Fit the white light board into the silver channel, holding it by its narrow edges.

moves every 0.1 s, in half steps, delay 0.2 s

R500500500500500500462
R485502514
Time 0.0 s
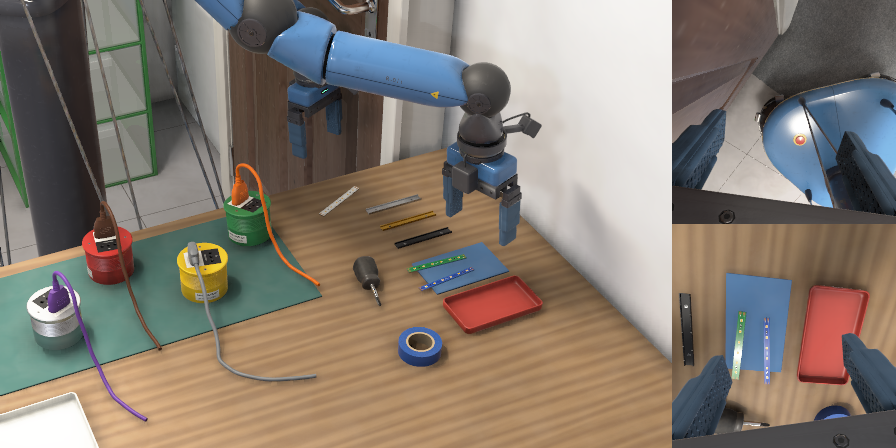C537 R556753580508600500568494427094e476679599 L494791690507600495439500421094e423705727

R464506537502498499500
R445512555505496497500
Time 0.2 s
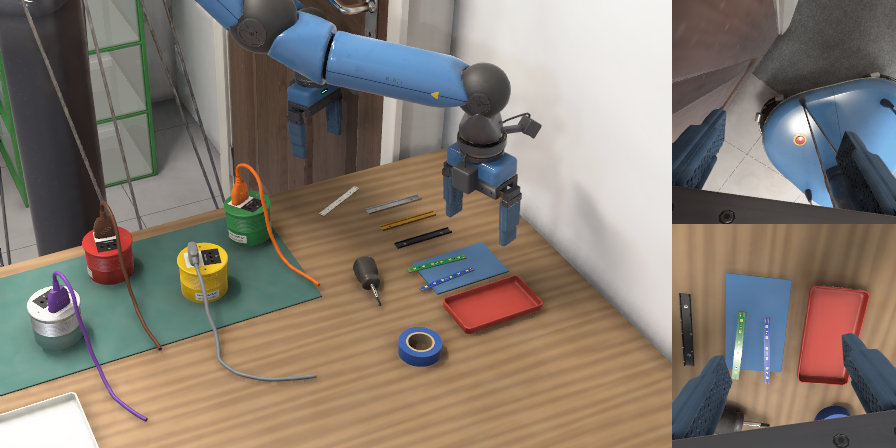C537 R555754581508600500568494427094e474680600 L495791690507600495439500421094e423705727

R432512568505494497500
R426516574506494499500
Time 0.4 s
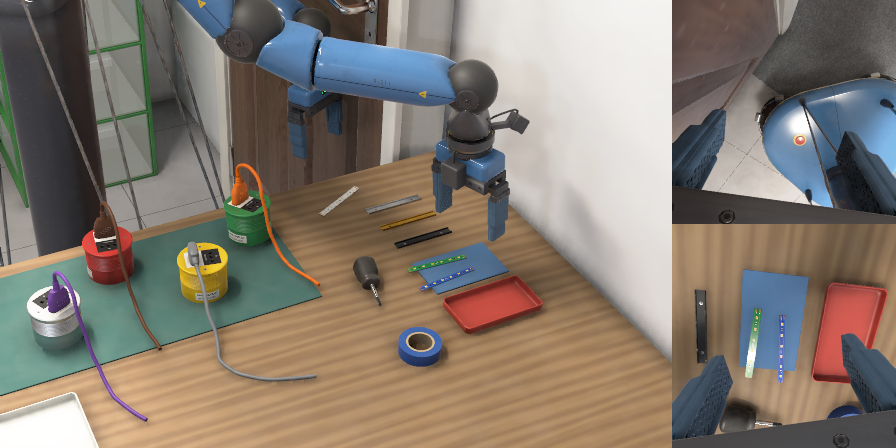C537 R549755586509600502569495428079e466688603 L495791690507600495439500421094e423705727

R425518577508494497500
R427520576508492497500
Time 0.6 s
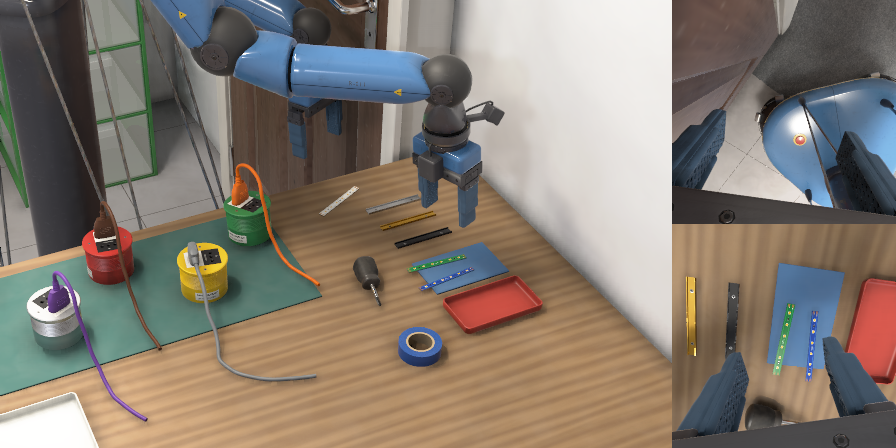C537 R541756595510599504571495430056e457694607 L494791690507600495439500421094e423705727

R426522574508492497500
R428524573508492497500
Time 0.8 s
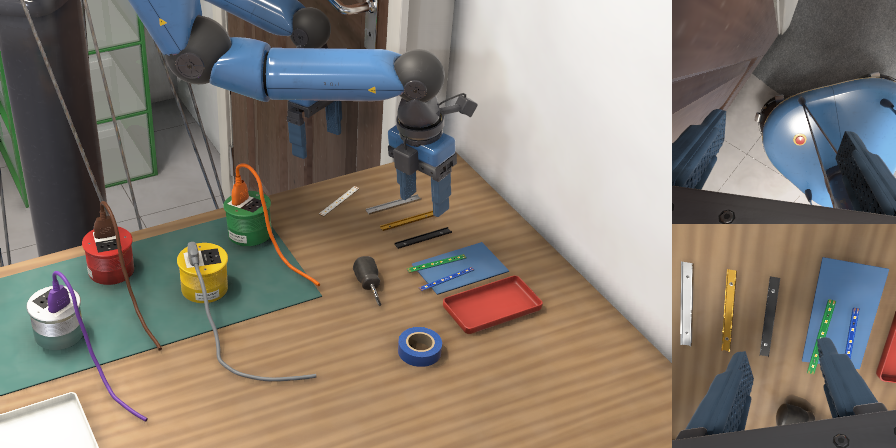C537 R533758603511599507573496432056e447699610 L494791690507600495439500421094e423705727

R428526573510492496500
R428530573510492496500
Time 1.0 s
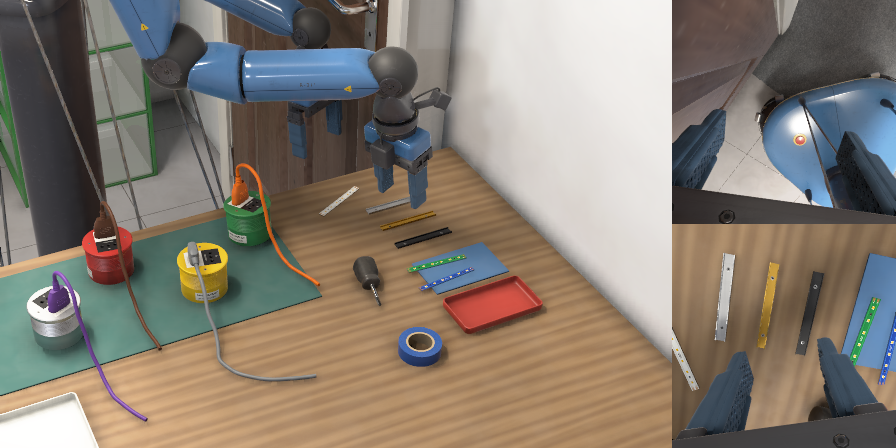C537 R525761611512599510575497434056e438703612 L495791690507600495439500421094e423705727

R428534573510492496500
R437532562510490496500
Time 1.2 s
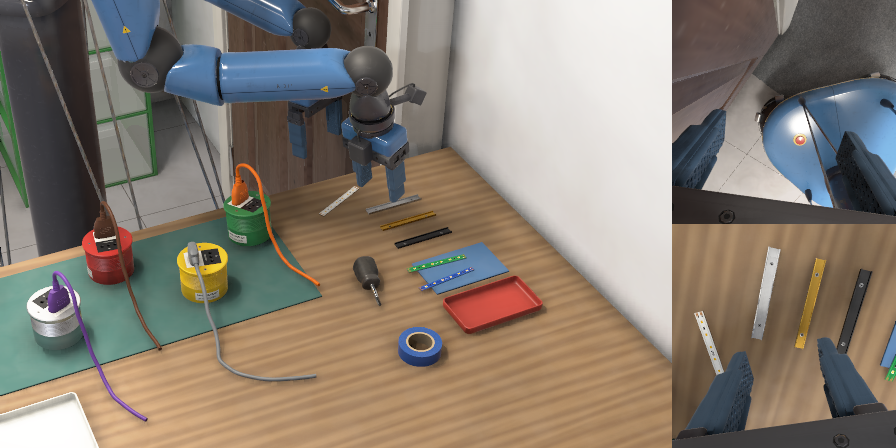C537 R517764619514598514577498436056e429705614 L494791690507600495439500421094e423705727

R452530548510490496500
R470520531508494497500
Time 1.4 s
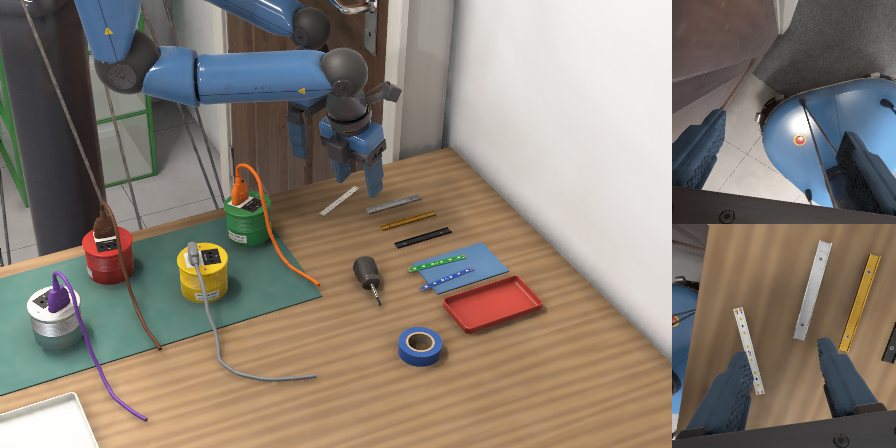C537 R509768626514597517579499439056e421706615 L494791690507600495439500421094e423705727

R488508512
hold
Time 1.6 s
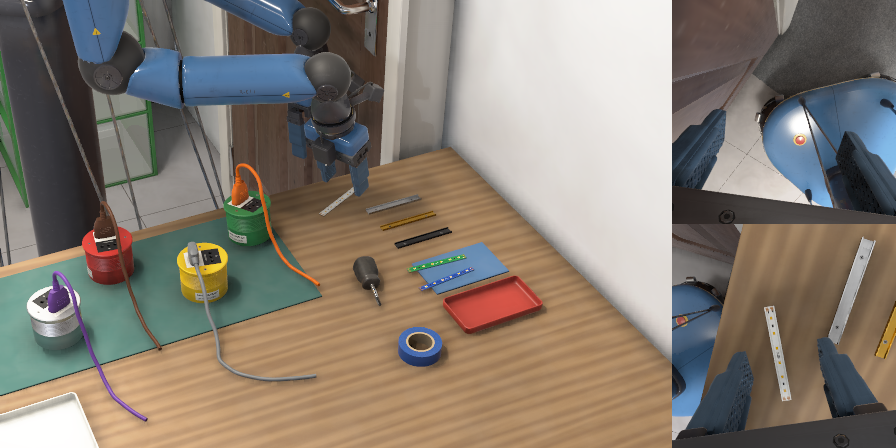C537 R505771630515597521581500441056e417706615 L494791690507600495439500421094e423705727

hold
R501502502500500500494
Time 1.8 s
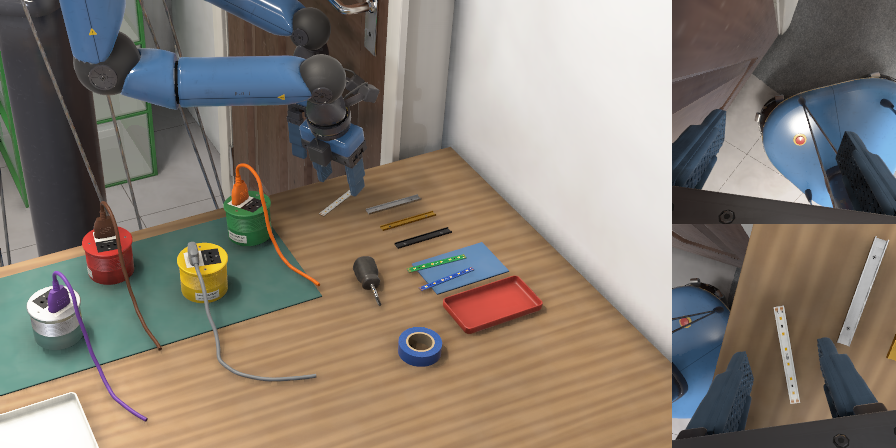C537 R505771630515597521581500441056e417706615 L494791690507600495439500421094e423705727

R503512505
R504524507
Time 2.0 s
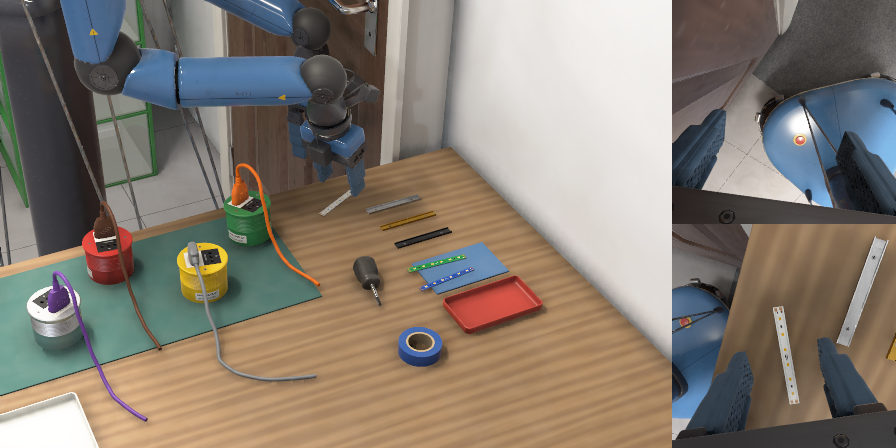C537 R505771630515597521581500441056e417706615 L495791690507600495439500421094e423705727

R504528507500502500500
R502524503
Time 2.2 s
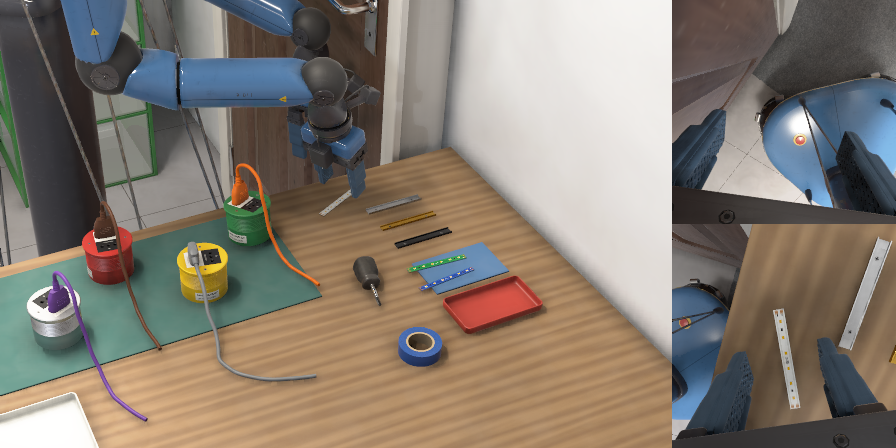C537 R506774631515597521581500441056e418706615 L494791690507600495439500421094e423705727

R500518500500500500494
R500512500
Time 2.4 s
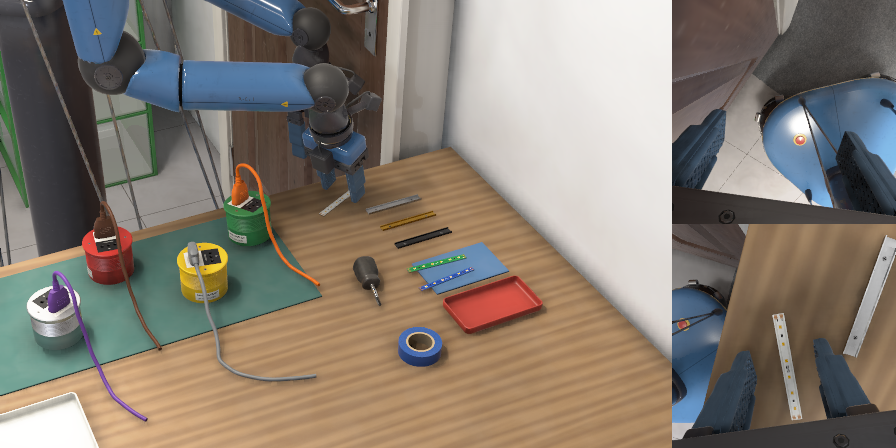C537 R506777632515597521580500440050e419706615 L494791690507600495439500421094e423705727

R500506500500500500494
R500504500
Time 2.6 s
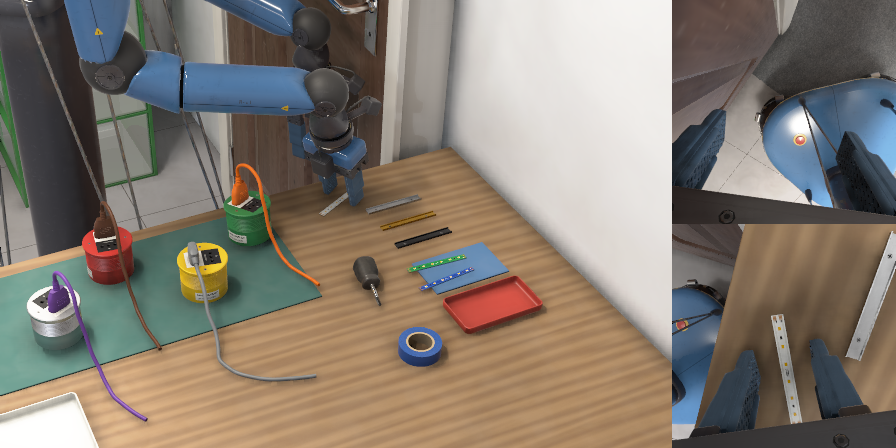C537 R506778632515597521580500440044e419706615 L494791690507600495439500421094e423705727

R500502500500500500494
hold
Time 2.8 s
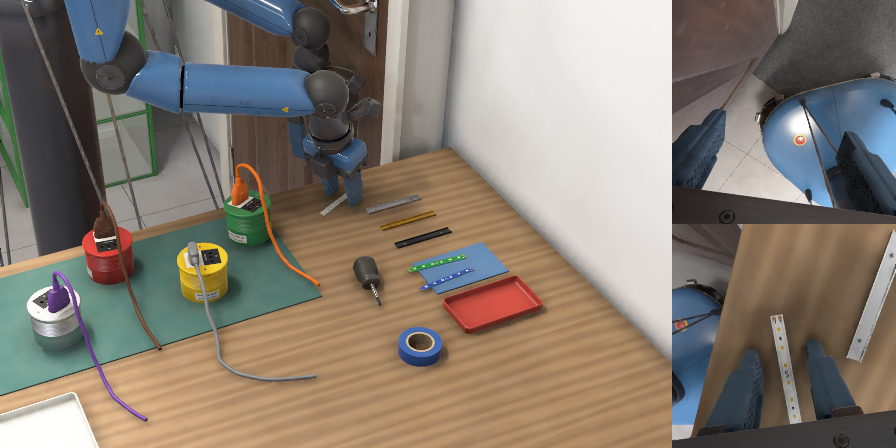C537 R506778632515597521580500440038e419706615 L494791690507600495439500421094e423705727

R498502501500500500494
hold
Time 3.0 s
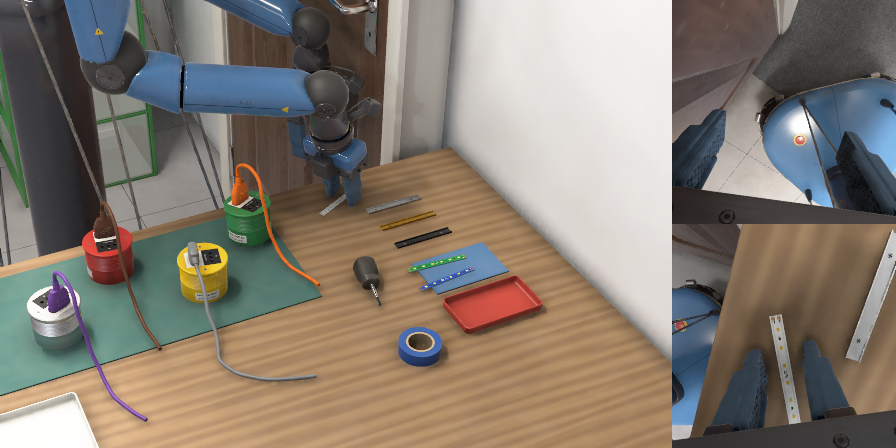C537 R506778632515597521580500440032e419706615 L494791690507600495439500421094e423705727

R498502501500500500494
hold
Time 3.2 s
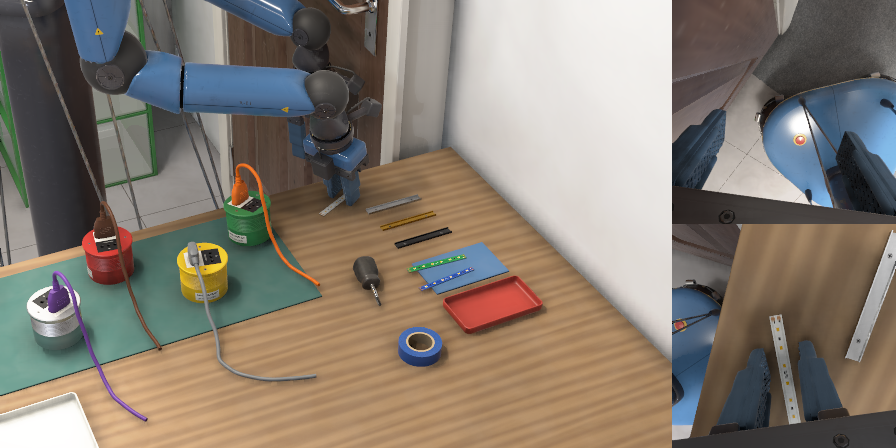C537 R506778632515597521580500440026e419706615 L494791690507600495439500421094e423705727

R500502500500500500494
hold
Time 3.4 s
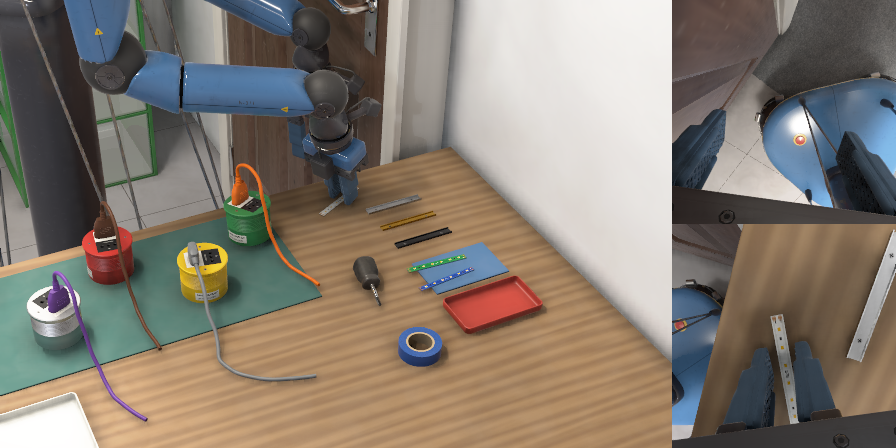C537 R506778632515597521580500440020e419706615 L494791690507600495439500421094e423705727

R500502500500500500495
hold
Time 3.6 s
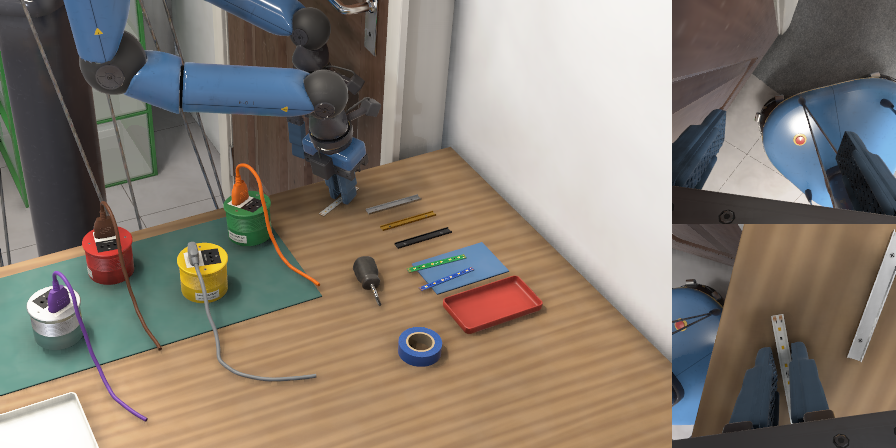C537 R506778632515597521580500440015e419706615 L494791690507600495439500421094e423705727

R500502500500500500497
hold
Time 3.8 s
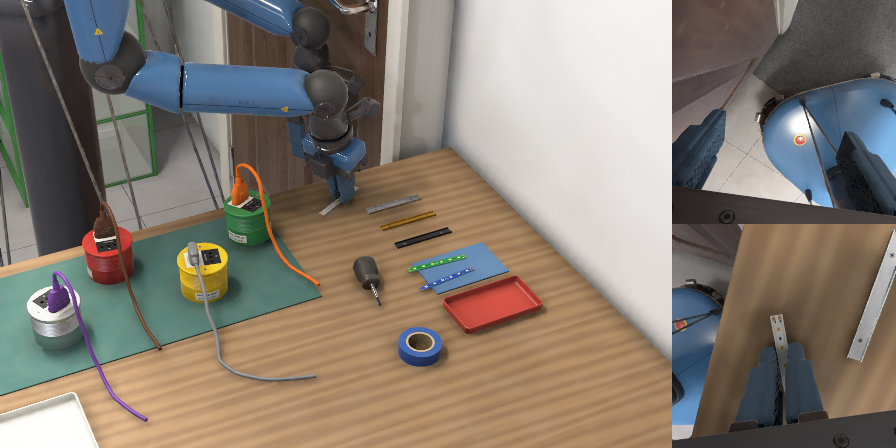C537 R506778632515597521580500440010e419706615 L494791690507600495439500421094e423705727

R500502500500500500497
R500500500
